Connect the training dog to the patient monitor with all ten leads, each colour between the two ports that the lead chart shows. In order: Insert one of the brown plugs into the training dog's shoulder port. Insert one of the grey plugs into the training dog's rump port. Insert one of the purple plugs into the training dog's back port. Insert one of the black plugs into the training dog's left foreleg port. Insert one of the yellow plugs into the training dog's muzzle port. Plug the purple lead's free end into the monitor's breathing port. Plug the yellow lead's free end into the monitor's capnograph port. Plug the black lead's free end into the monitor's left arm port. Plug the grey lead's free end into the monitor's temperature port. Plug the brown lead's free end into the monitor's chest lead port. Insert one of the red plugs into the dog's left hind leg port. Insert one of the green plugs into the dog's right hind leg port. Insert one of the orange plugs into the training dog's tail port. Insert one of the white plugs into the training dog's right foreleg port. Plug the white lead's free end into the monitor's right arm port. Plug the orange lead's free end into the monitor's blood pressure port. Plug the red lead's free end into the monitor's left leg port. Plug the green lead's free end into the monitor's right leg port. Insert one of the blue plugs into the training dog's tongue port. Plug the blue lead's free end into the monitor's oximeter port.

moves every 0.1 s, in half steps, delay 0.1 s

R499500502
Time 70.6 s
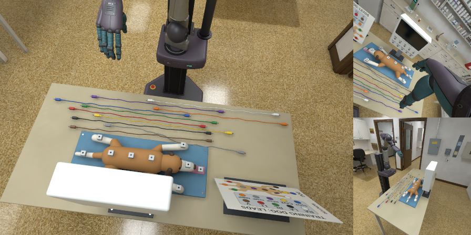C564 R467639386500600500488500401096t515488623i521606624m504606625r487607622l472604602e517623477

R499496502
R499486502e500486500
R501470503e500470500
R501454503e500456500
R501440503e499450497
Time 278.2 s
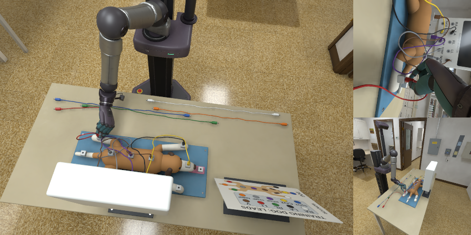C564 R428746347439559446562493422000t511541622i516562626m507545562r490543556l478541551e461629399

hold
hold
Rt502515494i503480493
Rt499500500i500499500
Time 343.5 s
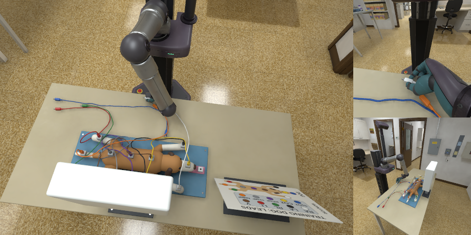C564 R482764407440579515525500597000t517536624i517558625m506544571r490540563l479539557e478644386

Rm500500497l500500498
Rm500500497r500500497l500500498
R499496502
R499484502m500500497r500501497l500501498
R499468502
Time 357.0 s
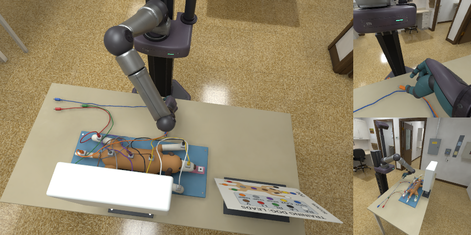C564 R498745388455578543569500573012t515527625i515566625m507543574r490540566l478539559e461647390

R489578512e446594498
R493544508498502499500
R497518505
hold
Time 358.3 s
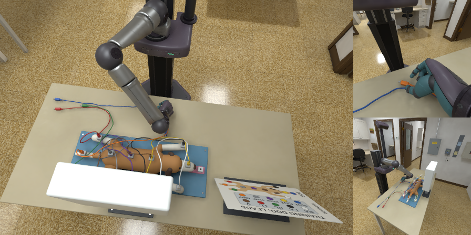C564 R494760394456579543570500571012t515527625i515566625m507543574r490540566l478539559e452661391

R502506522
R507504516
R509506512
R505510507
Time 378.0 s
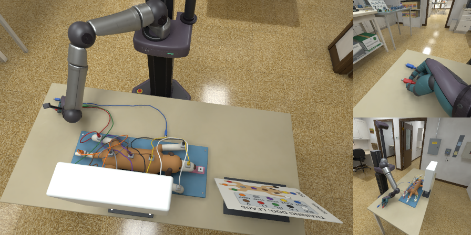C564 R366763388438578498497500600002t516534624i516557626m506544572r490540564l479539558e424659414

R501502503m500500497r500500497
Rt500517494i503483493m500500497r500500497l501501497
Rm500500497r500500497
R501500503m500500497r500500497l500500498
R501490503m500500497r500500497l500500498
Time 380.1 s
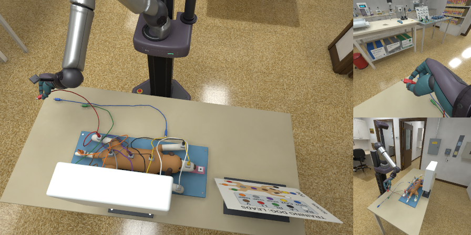C564 R380699370452580464439500579002t515534624i516557626m506545563r490542556l478541551e445606437

R625484452500452500500
R631494454500454500500t502508497i501492497
R633498455500454500500e535478510
R633498455501454498500
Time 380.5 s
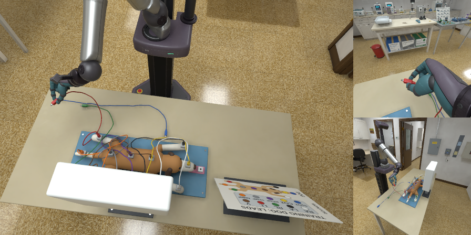C564 R401696362464580452420499560002t516534624i516557626m506545563r490542556l478541551e453601439

R631498454501454498500
R632498452501458498500
R631498449501464498500
R628496438501474498500
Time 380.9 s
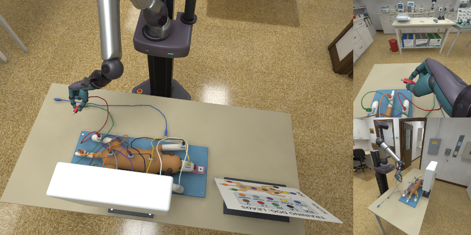C564 R423696353477581445408500538002t516534624i516557626m506545563r490542556l478541551e458599439

R618490428500482500500
R602484408500486500500
R586480394500488500500
R574476383498490499500e499544424
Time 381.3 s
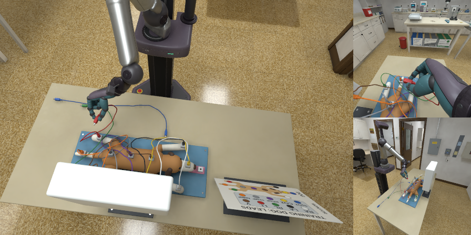C564 R442694340483581444404499528002t516534624i516557626m506545563r490542556l478541551e460602429

R569474380498490499500t501509498
R566474377498490499500t501511497i501490497
R563482377500490500500t502513497i502488496
R551512384500492500500t502514496i503486495
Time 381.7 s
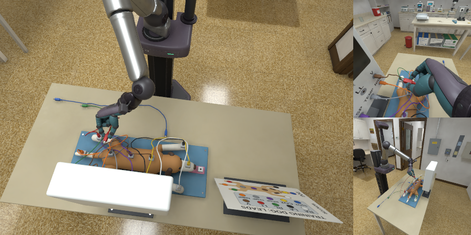C564 R454690319487581443403500522002t516534624i516557626m506545563r490542556l478541551e461610416

R536544394500494500500t502515495i503484494
R516558408t502517494i503482493r500501499
R505556425
R497536452m500501499
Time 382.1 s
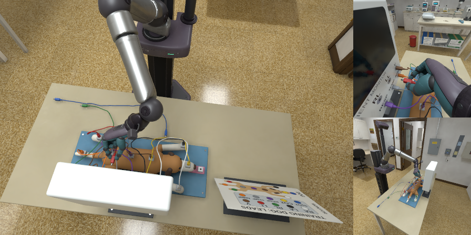C564 R460697302489581443402500519001t517535624i517557626m506545563r490543556l478541551e464623402

Rl500501500
Rt501514495i502485494
R499500502t501509497i501490496
Rt501507498i501492497
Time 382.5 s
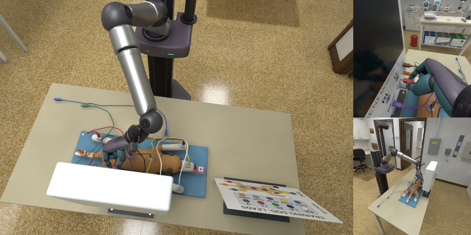C564 R460700297489581443402500519002t516535624i516557626m506546562r490543556l478542551e465625400

Rm500499501
Rr500500501
hold
R498500503
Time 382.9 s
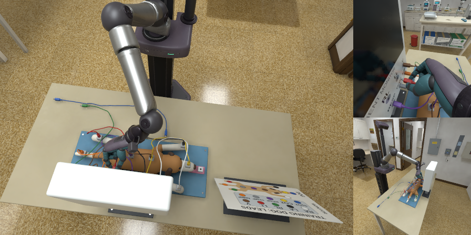C564 R460700297489581442402500519002t517534624i516557626m506545563r490543557l478542551e465626400

hold
hold
R498498503
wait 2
R498494492
R497492485
R497492480
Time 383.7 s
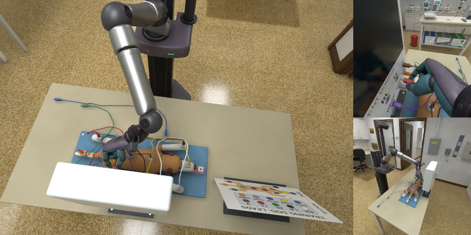C564 R459700297489581442402500519002t517534624i516557626m506545563r490543557l478542551e465626399

R497494485
R498496487
R497498489
hold
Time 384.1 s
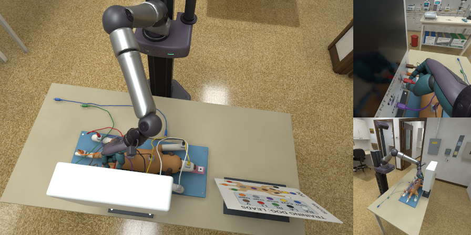C564 R459700294489581443402500519002t516534624i516557626m506545563r490543557l478542551e466628398

Rt501510497i501490497
Rt502511496i501488496r500500499
Rt503513496i502487496
Rt503514495i502485494m500500499
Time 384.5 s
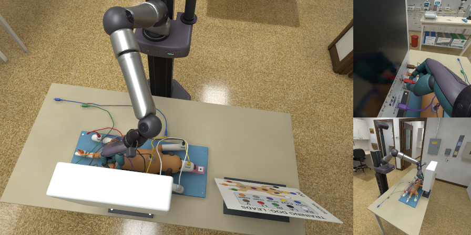C564 R459699293489581443402500519001t515535624i516558626m506545563r490543556l478542551e466628398

Rt503516495i503483494
Rt504525490i505474488m500501500
Rt506533484i507467482m500500501
R502498497t506534483i507466481
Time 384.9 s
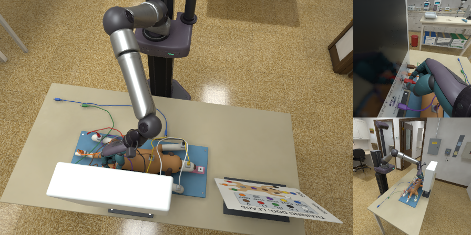C564 R459699293489581443402500519001t515535624i516557626m506545563r490543556l478542551e466628398

R504498493m500500499
R507500488i508465480m500500499
R510502483
R512502482
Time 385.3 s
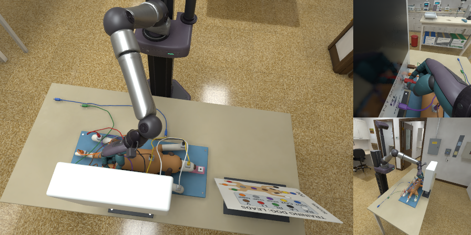C564 R459699292488581443402500520000t515537623i516558626m506545563r490543556l478542551e467629397

R512502482
R508502482
R503502481t505532484
R500502484
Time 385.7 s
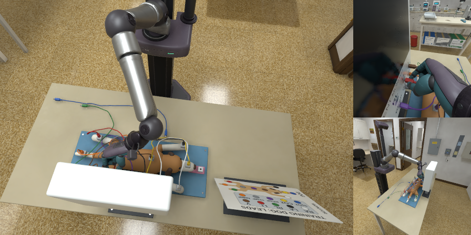C564 R460699291488581443402499520000t514538623i516559626m506545563r490543556l478542551e467631396

R497504485
R496504486
hold
hold
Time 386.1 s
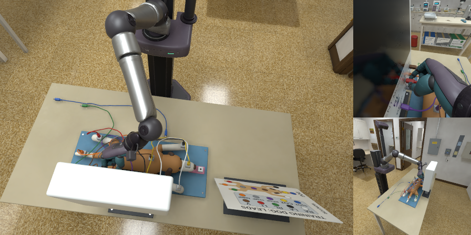C564 R459699290488581443402500520000t511538623i516559626m506545563r490543556l478542551e467631395

hold
hold
hold
hold
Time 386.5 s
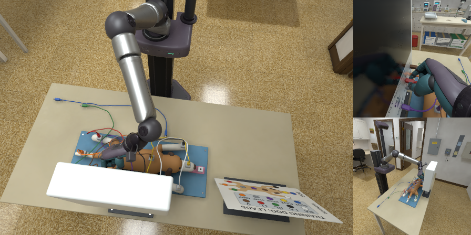C564 R459700290488581443402500520000t511538623i516559626m506545563r490543556l478542551e467631395

R501500498
R501498503
R501498507
R500498509
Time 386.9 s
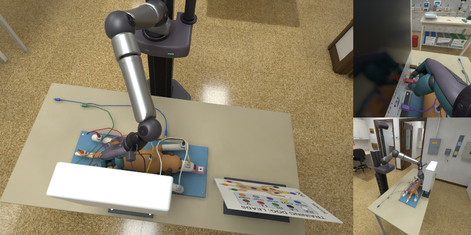C564 R459700290488581443402500520000t512538623i516558626m506545563r490543556l478542551e467630396

R500498509
Rt506529486i507467482
Rt504524490i505472487l500500499
Rt505528487i506468484
Rt505531485i506465481
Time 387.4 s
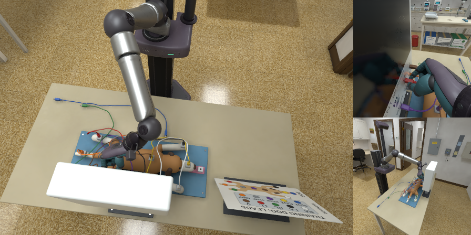C564 R459700291489581442402500519000t513537623i517558626m506545562r490543556l478542551e466629397

Rt505533484i506464480
hold
Rt502517493i502481492
Rt501500500i500501500
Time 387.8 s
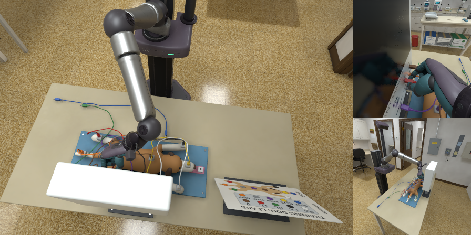C564 R459700291489581442402500519000t513537623i517558626m506545562r490543556l478542550e466629397

Rt500498500i500502500
Rt500496500i501504500
Rt500492500i500507499m500500502r500499502l500499501
R498498503t501492500i499507499m500497504r500497503l501498505
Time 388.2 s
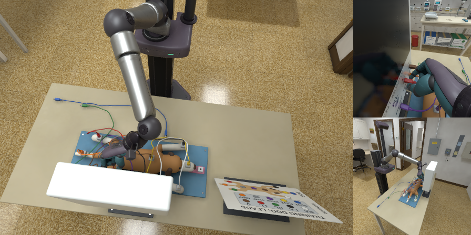C564 R459700291489581442402500519005t513533623i516561626m506545562r490543556l478542550e466629397

Rt502496501i499504500m500499507r500498506l501498504
Rm500500506r500499504l501498506
R501490507m500500503l500500503
R501474514m500501504r500500502l500500503
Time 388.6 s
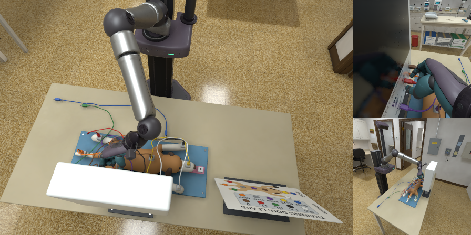C564 R459700291489581442402500519013t514528624i516567626m506543569r490541561l478539556e466629397

R502458522m500500502r500500502
R501450528m500500502r500500502l501499502
R502442542m500500502r500500502l501500501
R501434560500504500500i499499500r500500502l501500501
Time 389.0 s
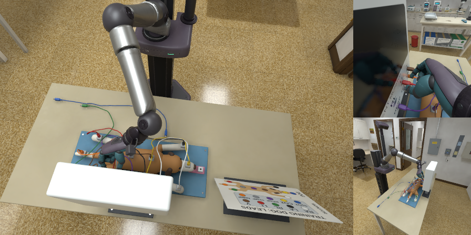C564 R459693295489581442402500519012t515528624i516567626m507543572r490541563l479539559e465623401

R494446581500512500500m500500502r500500502l500500501
R478478598500526500500
R463516603500536500500
R454542600500544500500
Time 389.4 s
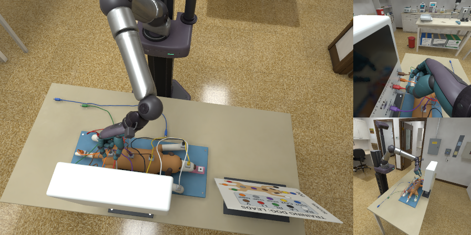C564 R457686308484581443404500527012t515528624i515566626m507543574r490540566l479539560e464615409

R448550597500548500500
R447544596499550502500
R445536595499550502500
R445528595501548503500
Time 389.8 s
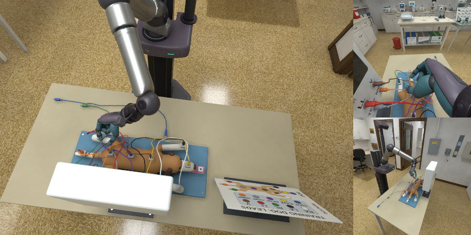C564 R449694324469580449414500552012t515528624i515566626m507543574r490540566l479539560e463613411

R446524593502548501500
R448522594502548501500
R446520593500550500500e475502511
R446520593500550500500
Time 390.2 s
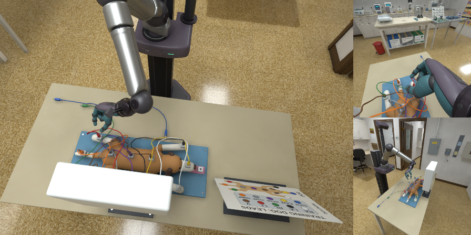C564 R439698339456580459432499573012t515528624i515566626m507543574r490540566l479539560e460613413

R446520593500548500500
R446522593500548500500
R447520592499548502500
R446520593499550502500
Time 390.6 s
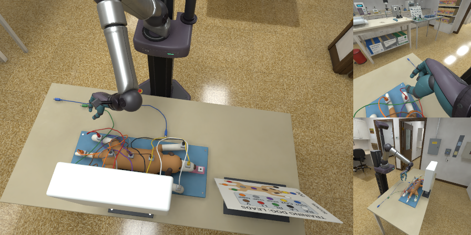C564 R429702357445580474458500591012t515528624i515566626m507543574r490540566l479539560e456613416

R447526592500548500500
R445534591500548500500
R447552587500546500500
R452578579500542500500
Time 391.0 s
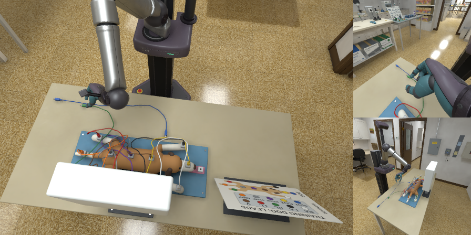C564 R421706370440579488481500598012t515528624i515566626m507543574r490540566l479539560e451614418

R459600571500538500500
R462614564500534500500
R464618560500532500500
R465620559499530502500e446578477
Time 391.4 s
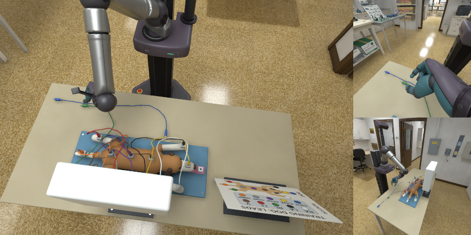C564 R413723382439579501502500600012t515528624i515566626m507543574r490540566l479539560e443623415

R466620552499526502500
R467624543500520500500
R472618530500514500500
R478604520
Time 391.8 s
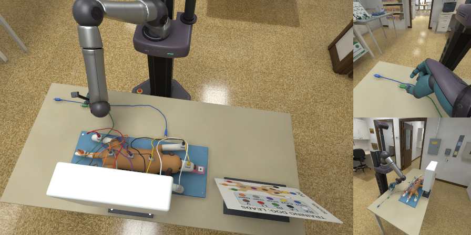C564 R407743391439579510517500599012t515528624i515566626m507543574r490540566l479539560e436638411

R484576512
R492542507
hold
hold
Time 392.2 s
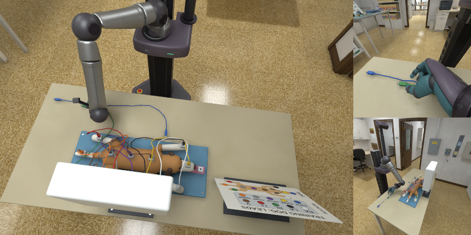C564 R405755393439579512519500598012t515528624i515566626m507543574r490540566l479539560e434645408

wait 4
R503498499
hold
hold
R496508503500492500500
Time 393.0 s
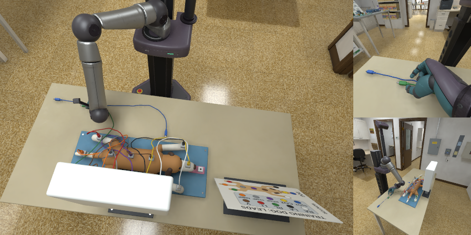C564 R405756392439579512519500598012t515528624i515566626m507543574r490540566l479539560e434645408

R489518503500486500500
R485524503500484500500
R480524503500486500500
R476520503
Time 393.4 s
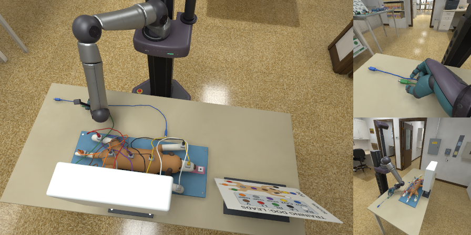C564 R403759392439579507511500599012t515528624i515566626m507543574r490540566l479539560e433647408

R476518503
R481512497
R489508491
R495504488
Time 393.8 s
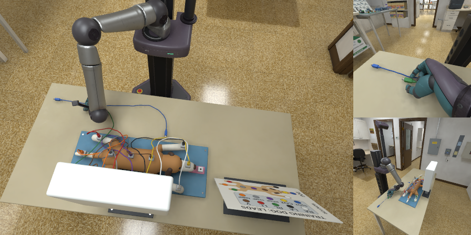C564 R399762392439579506509500600012t515528624i515566626m507543574r490540566l479539560e433649408

R497506489
R501510494
R501512498
R501510503
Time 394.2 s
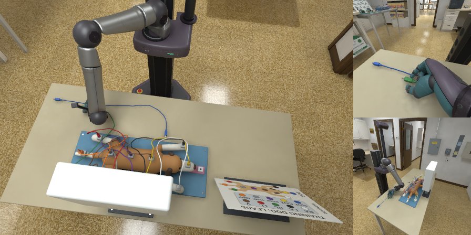C564 R399763390439579506509500600012t515528624i515566626m507543574r490540566l479539560e433651407

hold
hold
Ri500500499
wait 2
Rt499505500i500496500
Ri500497501
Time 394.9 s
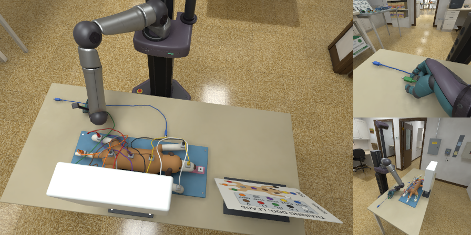C564 R399763390439579506509500600011t516528624i515565625m507543574r490540566l479539560e433651406

hold
Rt498505500i500495500
Rt499504500i501494500
Rt499505500i501493500
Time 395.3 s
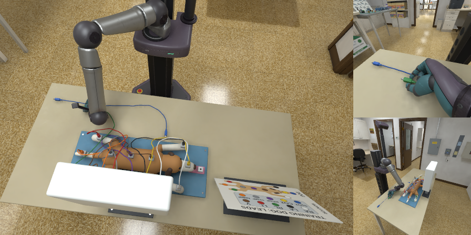C564 R399763390439579506509500600003t516534625i516561626m507543574r490540566l479539560e433651406

Rt499503500
Rt499507498i501493498m500500499l500500499
Rt500513495i502487495m500500497r500500497l501500497
Rt501518493i503483492
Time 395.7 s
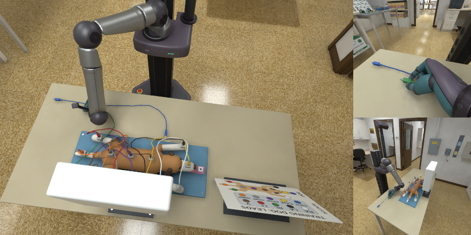C564 R399763390439579506509500600001t517535625i516558626m507543573r490540565l479539559e433651406

Rt500518493m500500497r500500497
Rt500518493i502482493m500500497r500500497l501500498
Rt500518494m500500497l501500498
Rm500500497r500500497l500500498
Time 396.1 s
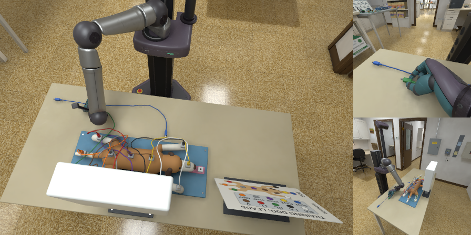C564 R399763390438579506509500600000t517536624i516558625m507543569r490540561l480539555e433651406

R501496503m500500497r500500497l500500498
R501486503
R501470503m500500497r500501497l500501498
R501450503t500513496i502487496m500500497l500501498
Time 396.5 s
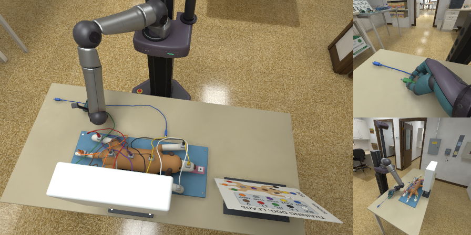C564 R399762390439579506509500600000t516536624i516558626m507544566r491540558l479540553e433650407

R504426497500496500500t500508497i502491497
R505400491500488500500m500501498r499501499l500501499
R508380482500478500500r499502499
R513372473500468500500t501510497
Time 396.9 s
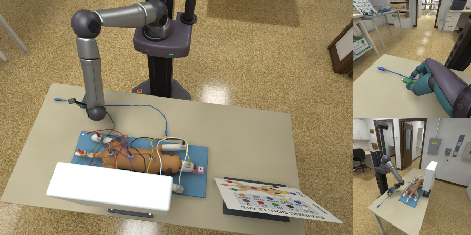C564 R399747389439579502504500600001t516535624i516558626m507544563r490542556l478541551e435638411

R516370463500460500500
R519370458501456498500
R517368457500454500500
R519368458500454500500
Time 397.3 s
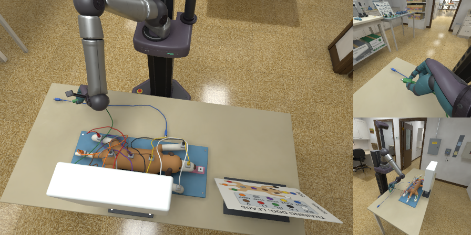C564 R402726381441580488480500598001t516535624i516558626m507545563r490543556l478541551e443621418

R516368459502454501500e545416564
R519370458502454501500
R523384454502452501500
R535406449500452500500
